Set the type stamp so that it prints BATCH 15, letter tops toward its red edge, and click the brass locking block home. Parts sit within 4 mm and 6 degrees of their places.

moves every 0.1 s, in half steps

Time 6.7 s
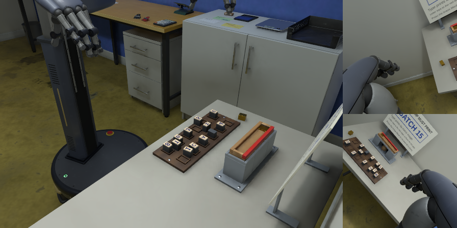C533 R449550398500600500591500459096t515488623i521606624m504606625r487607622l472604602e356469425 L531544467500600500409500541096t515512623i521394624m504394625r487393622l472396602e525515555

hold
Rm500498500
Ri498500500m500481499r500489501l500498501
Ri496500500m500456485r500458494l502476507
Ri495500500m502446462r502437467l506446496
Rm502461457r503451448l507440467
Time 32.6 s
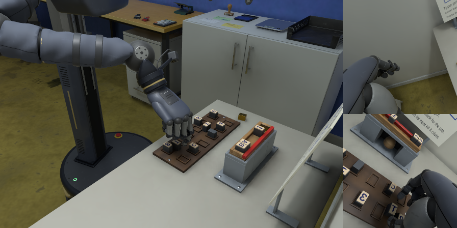C533 R505608390500600500575500434020t515522624i515572626m506543574r490541565l478539559e408543394 L546540475500600500409500541096t515512623i521394624m504394625r487393622l472396602e542515561

R501520502t500504500i500494500
R500512500t500504500i500494500
Ri500494500
Rt500503500i501494500
Rt500504500i501494500
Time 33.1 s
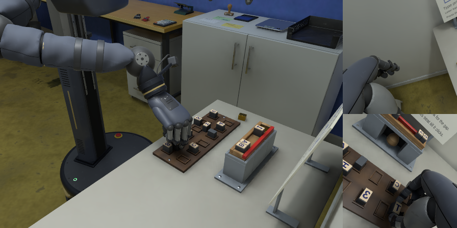C533 R505611390500600500576500434011t515527624i515562626m506543574r490541565l478539559e408544395 L546540475500600500409500541096t515512623i521394624m504394625r487393622l472396602e542515561

R501498502t500502500i500496499
R500488500t501508498i501491497m500500498r500500499l501500499
R500474500t501513496i502487495m500500497r500500497l501500497
R506454498t501515496i502487495m500500497
R515440494t501516496i502486495m500500497r500500497l501500497
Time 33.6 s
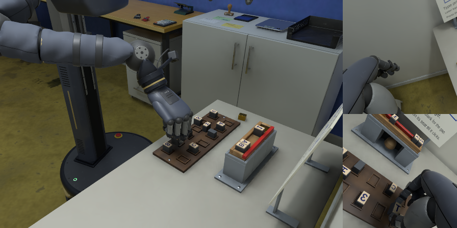C533 R505606390500600500576500434009t515528624i516560625m507544571r490541563l479539557e408542394 L546540475500600500409500541096t515512623i521394624m504394625r487393622l472396602e542515561

R539434484m500500497r500500497
R562440472m500500497l500500498e552496496
R579450465t502515496m500500497r500500497l500500498
R584458463
R587466464m500500497r500501497l500501498
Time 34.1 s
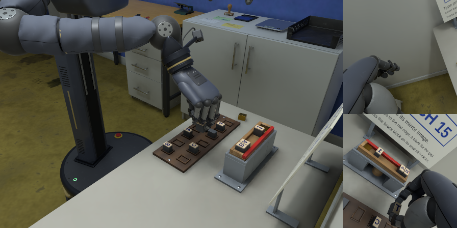C533 R522591383500600501576501435009t515528624i516560625m507544567r490540559l479539554e422542394 L546540475500600500409500541096t515512623i521394624m504394625r487393622l472396602e542515561

R586472462
R582484464m500500497l500501498
R575494467m500501498r499501499l500501499
R559504475499502498500
R539508484
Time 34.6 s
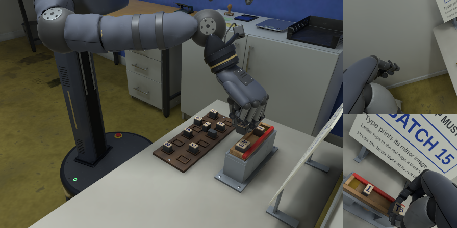C533 R543587374500600501575501434009t515528624i516560625m507545563r490542557l478541552e444542400 L546540475500600500409500541096t515512623i521394624m504394625r487393622l472396602e542515561

R518506490
hold
hold
R500500500498500501500
hold
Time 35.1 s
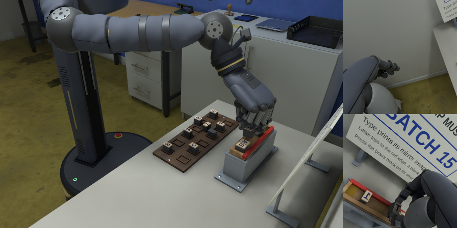C533 R545588373500600500575500434009t515528624i516560625m507545563r490542557l478541552e447542401 L546540475500600500409500541096t515512623i521394624m504394625r487393622l472396602e542515561

R500504500
R499516498500502500500
R500528496500504500500
R503528497
R502520499
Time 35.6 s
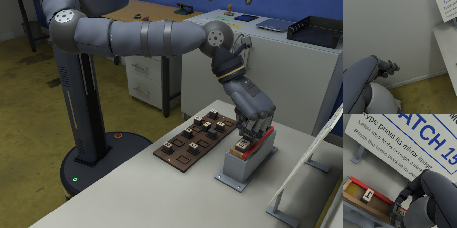C533 R545592372500600500574500433009t515528624i516560625m507545563r490542557l478541552e448544402 L546540475500600500409500541096t515512623i521394624m504394625r487393622l472396602e542515561

R500514500
R498514501
R499512498e499496498
hold
hold
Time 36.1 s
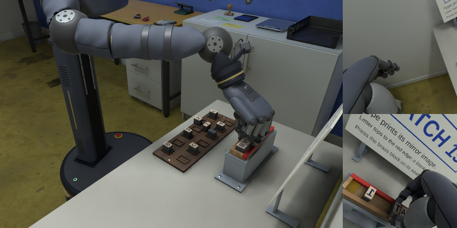C533 R545595372500600500574500433009t515528624i516560625m507545563r490542557l478541552e447544402 L546540475500600500409500541096t515512623i521394624m504394625r487393622l472396602e542515561

hold
Rt501512497i501490497r500501499
Rt500504499i500497499
R499502498t500499500i500501500r500499500
Rt500498500i500502500r500499500
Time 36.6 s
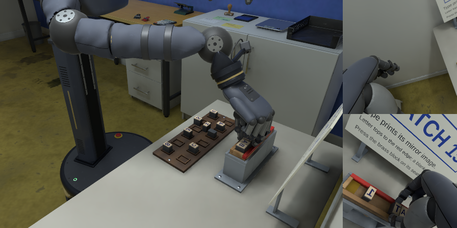C533 R545595372500600500574500433011t515526625i516560625m507545563r490542556l478541551e447544402 L546540475500600500409500541096t515512623i521394624m504394625r487393622l472396602e542515561

R499496498t500498500i499504500
R497490499t500497500i499505500
R497476499t500494500i499511500m500498503r500499502l500499502
R491464504t500497500i500509500m500499504r500499506l501498505
R468466518m500499507r500499505l500499504
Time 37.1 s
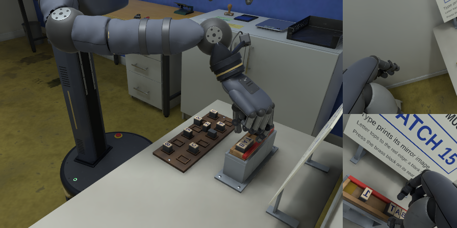C533 R544590373500600500574500433022t515521625i515572625m507544567r490540560l478539555e446543401 L546540475500600500409500541096t515512623i521394624m504394625r487393622l472396602e542515561

R444480532i500501500m499500506
R427502539m499500506r500500502l500500502
R424518540r500500502
R427536539r500500502l501500502
R435548536501498502500r500500502l501500502
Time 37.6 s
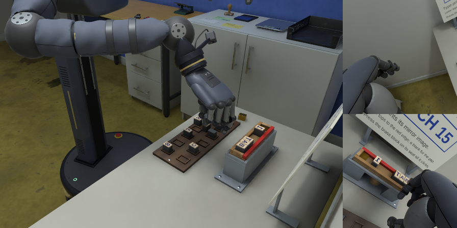C533 R527592381500600499574499433022t515521625i515572625m506543573r490540564l478539558e427544396 L546540475500600500409500541096t515512623i521394624m504394625r487393622l472396602e542515561

R443558530r500500502
R452560524r500500502e458504498
R470554517l500500501
R488544507
R496524502
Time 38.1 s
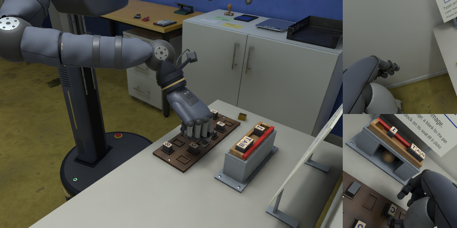C533 R516607387499600500575500433022t515521625i515572625m506543574r490540566l478539560e418546396 L546540475500600500409500541096t515512623i521394624m504394625r487393622l472396602e542515561

hold
R500500500
hold
Rt500505500i500496500
R500510500t500506500i500495500
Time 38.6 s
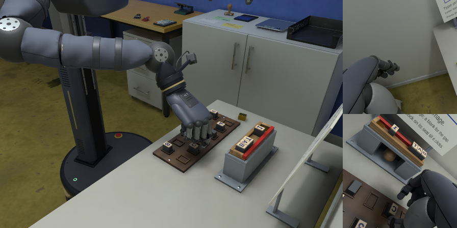C533 R516607387499600500575500433018t515524625i515571625m506543574r490540566l478539560e418546396 L546540475500600500409500541096t515512623i521394624m504394625r487393622l472396602e542515561

R500520500499498498500t500505500
R498520501t500505500i500495500
R500510500t500505500i500495500
R500504500502500499500t500505500i500495500
Rt500502500i500495500
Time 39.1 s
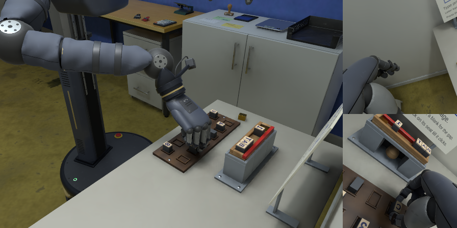C533 R516611387500600500575500434009t515530625i515565626m506543574r490540566l478539560e418548396 L546540475500600500409500541096t515512623i521394624m504394625r487393622l472396602e542515561

Rt500502499i500498499
R500498500t501507498i501494498m500500499r500500499l500500499
R500488500t501513496i501489496m500500497r500500497l501500497
R501472502t501515495i502486496
R506452500i502487496m500500497r500500497l501501497
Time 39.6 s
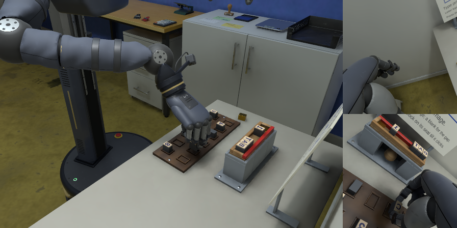C533 R516607387500600500575500434007t515532624i515563625m506544571r490540563l479539557e417547396 L546540475500600500409500541096t515512623i521394624m504394625r487393622l472396602e542515561

R515436494t501514496m500500497r500500497
R537428485m500500497r500500497l500500498
R560430477m500500497r500500497l500500498
R579440471
R587454470m500500497r500501497l500501498e587490511
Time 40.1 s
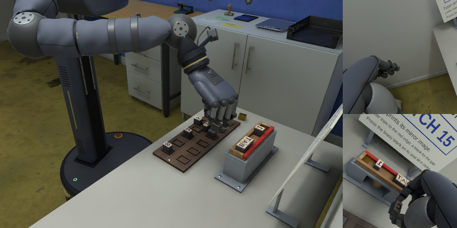C533 R531590381500600501575500434007t515532624i515563625m506544567r490540559l479540554e428544396 L546540475500600500409500541096t515512623i521394624m504394625r487393622l472396602e542515561

R585472471
R579486471m500500497r500501498l500501498
R562500476
R542508482497500499500
R520508492m500501499r499501499l500501499
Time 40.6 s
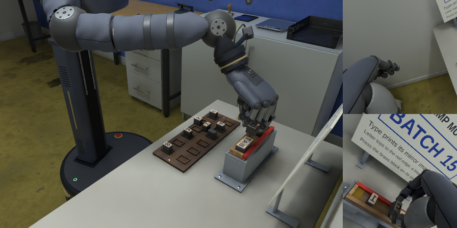C533 R547588376500600500575500434007t515532624i515563625m506544563r490541557l478541552e448542401 L546540475500600500409500541096t515512623i521394624m504394625r487393622l472396602e542515561

hold
hold
hold
R498514501500508500500
R498528501500512500500
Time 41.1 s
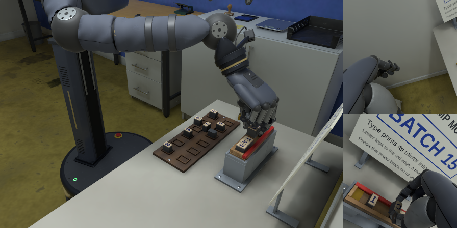C533 R547590375500600500573500431007t515532624i515563625m506545563r490542556l478542551e449543402 L546540475500600500409500541096t515512623i521394624m504394625r487393622l472396602e542515561

R498530501500508500500
R498522501
R497514499
R497512499
hold
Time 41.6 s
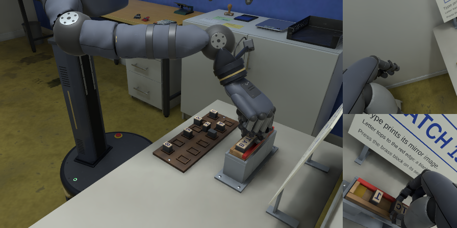C533 R547595375501600500571500430007t515532624i515563625m506545563r490542556l478542551e449545403 L546540475500600500409500541096t515512623i521394624m504394625r487393622l472396602e542515561

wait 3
Rt501507498i501493498
R497502499t500499500i500499500
Rt500498500i500501500
R499500498t500498500i500503500
R499496498t500497500i500504500
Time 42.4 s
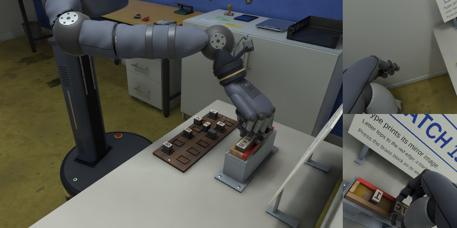C533 R547595375501600500571500430010t515529624i515564625m506545563r490542556l478542551e449545403 L546540475500600500409500541096t515512623i521394624m504394625r487393622l472396602e542515561

R500488500t500493500i500508500m500500502r500499502l500499501
R499474503i500506500m500499506r501497503l501498504
R499466507500498500500r500499506l500499503
R492468516500484500500m500500506r500500504l501498505
R487478525500470500500m500500506r500499503l500500503
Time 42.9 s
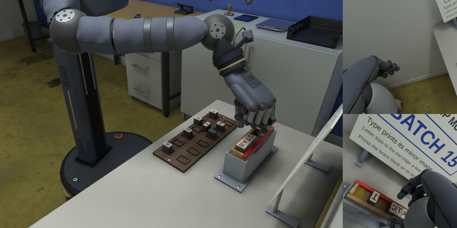C533 R546590376500600500573500431021t514522624i515572625m506544568r490540561l478541554e447543401 L546540475500600500409500541096t515512623i521394624m504394625r487393622l472396602e542515561

R481490532500462500500r500500502l500500502e462490481
R480498536500460500500r500500502l500500502
R480502536500460500500m500500501r500500502
R482506536502460499500r500500502
R482508534502460499500l501500501
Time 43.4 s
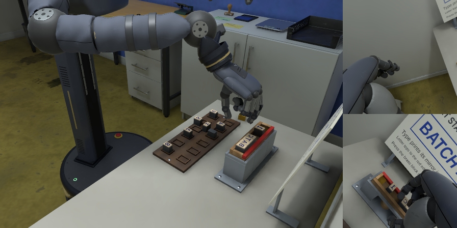C533 R541588386501600500593499464021t514522624i515573625m506543574r490540565l478540559e437542398 L546540475500600500409500541096t515512623i521394624m504394625r487393622l472396602e542515561

R480510534501460502500r500501501
R482512534500462500500l501499501
R482514534500462500500
R481516532500460500500
R483516533500460500500
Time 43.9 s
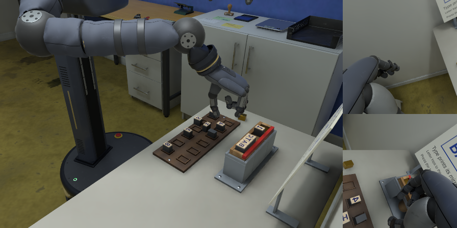C533 R536592395500600499600500500021t514522624i515573625m506543574r490540566l479539560e432543396 L546540475500600500409500541096t515512623i521394624m504394625r487393622l472396602e542515561

R483518531500462500500
R483518531501462502500
R482518529501460502500
R483520531502460499500
R483524531502460499500
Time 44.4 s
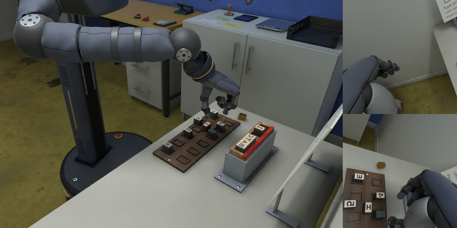C533 R531597403500600500593500536021t514522624i515573625m506543574r490540566l479539560e430545397 L546540475500600500409500541096t515512623i521394624m504394625r487393622l472396602e542515561

R484524528500460500500
R485524526500460500500
R487528525500460500500
R490534517500462500500
R494534511500464500500
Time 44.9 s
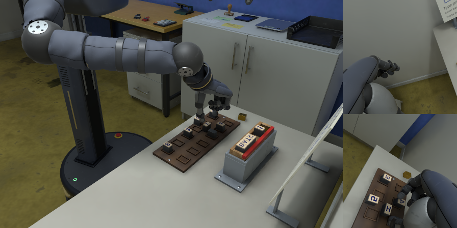C533 R527604410501600500574500567021t514522624i515573625m506543574r490540566l479539560e433549399 L546540475500600500409500541096t515512623i521394624m504394625r487393622l472396602e542515561

R498522505500476500500
hold
hold
hold
R498510501t501504500i500497500
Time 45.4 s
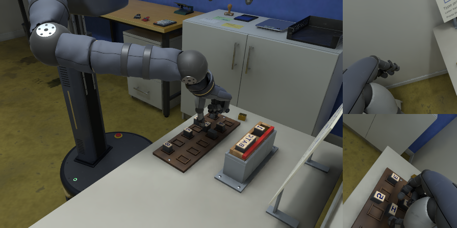C533 R527607410501600500566499575021t514522624i515573625m506543574r490540566l479539560e436550401 L546540475500600500409500541096t515512623i521394624m504394625r487393622l472396602e542515561

R498520501499502503500i500496500
R498520501t501504500i500496500
R500512500t500504500i500496500
Ri500496500
Rt500503500i500496500
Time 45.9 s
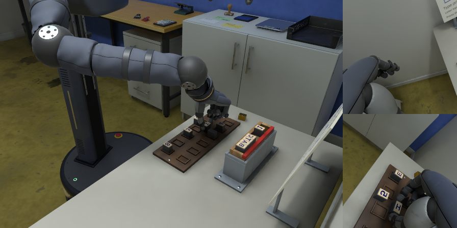C533 R527611410499600500567501574012t515528624i516567625m506543574r490540566l479539560e436552401 L546540475500600500409500541096t515512623i521394624m504394625r487393622l472396602e542515561

Rt500504500i500496500
R498498501i500496500
R498486501t500499500i500499500e497488493
R500474500t500504498i500494498m500500499r500500499l500500499
R502464499t501511497i501490497m500500497r500500497l500500497
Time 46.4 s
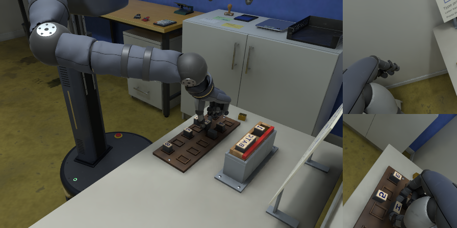C533 R526608410500600500567500574009t515529624i515564625m506543574r490540566l479539560e436550400 L546540475500600500409500541096t515512623i521394624m504394625r487393622l472396602e542515561

R501462497500502500500t501514496i502487496
R505462491500516500500m500500497r500500497l501500497
R510466487500530500500t501513496m500500497r500500497
R513468484500536500500m500500497l501501498
R514470481500538500500m500500497r500500497l500500498
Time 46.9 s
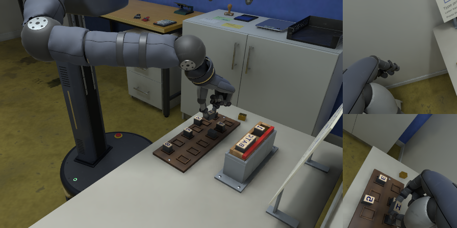C533 R528599408499600500579501561007t515531624i516563625m506544569r490540561l479539555e433546398 L546540475500600500409500541096t515512623i521394624m504394625r487393622l472396602e542515561

R517474478500538500500m500500497l500500498
R518478475499538498500m500500497r500501497l500500498
R517480473499538498500
R519482473500538500500m500501497l500501498
R521484472498538501500
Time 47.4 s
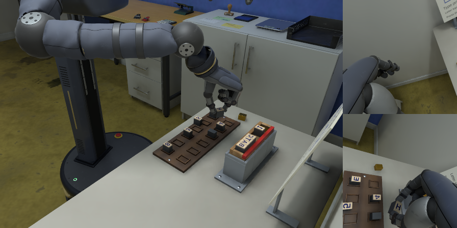C533 R533593401500600500596500529007t515531624i516563625m507544564r490541558l479540552e432544397 L546540475500600500409500541096t515512623i521394624m504394625r487393622l472396602e542515561

R521486472498538501500i502487496r499501499l500501499
R519486473500538500500
R519486473499538498500e510488498
R521486472499538498500r500501499l500501499
R520486470500538500500
